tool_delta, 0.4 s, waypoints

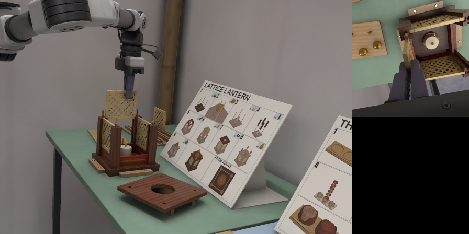R -133 207 1206, -1 100 0, 49 0 -87, 5. Base. Camera 420, 2 22 98, 100 -9 0

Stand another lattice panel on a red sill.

R500500546500500500495 B500500500
